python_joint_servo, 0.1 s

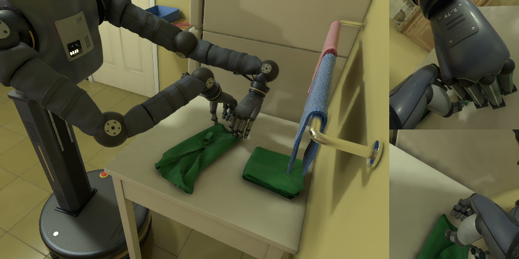R joints 51 -3 -58 74 38 -66 -5, 556 152 846, 9 -5 -99, 47 88 0, 33, tips 15 22 124, 21 71 125, 4 71 125, -12 71 122, -28 74 109. L joints 66 7 -40 29 75 -94 -98, 631 112 844, -1 0 -100, 35 94 0, 34, tips 15 -22 124, 21 -71 126, 4 -71 125, -12 -72 122, -28 -74 110. Torso joints 684. Base. Camera 698 -656 1422, -23 76 -61, 95 31 4
right.servo_j([0.884, -0.050, -1.020, 1.284, 0.663, -1.157, -0.083])
right.gripper.move(0.033)
right.move_thumb(0.015, 0.022, 0.124)
right.move_index(0.021, 0.071, 0.125)
right.move_middle(0.004, 0.071, 0.125)
right.move_ring(-0.012, 0.071, 0.122)
right.move_little(-0.028, 0.074, 0.109)
left.servo_j([1.153, 0.123, -0.692, 0.501, 1.308, -1.649, -1.714])
left.gripper.move(0.034)
left.move_thumb(0.015, -0.022, 0.124)
left.move_index(0.021, -0.071, 0.126)
left.move_middle(0.004, -0.071, 0.125)
left.move_ring(-0.012, -0.072, 0.122)
left.move_little(-0.028, -0.074, 0.110)
torso.move(0.684)
base.move(0.000, 0.000, 0.000)

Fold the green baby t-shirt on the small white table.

right.servo_j([0.902, -0.033, -1.071, 1.272, 0.697, -1.123, -0.057])
right.gripper.move(0.034)
right.move_middle(0.004, 0.072, 0.125)
right.move_ring(-0.012, 0.072, 0.122)
right.move_little(-0.028, 0.073, 0.109)
left.servo_j([1.159, 0.105, -0.690, 0.443, 1.310, -1.634, -1.752])
left.gripper.move(0.035)
left.move_thumb(0.014, -0.022, 0.124)
left.move_index(0.021, -0.072, 0.126)
left.move_middle(0.004, -0.072, 0.125)
left.move_little(-0.027, -0.074, 0.110)
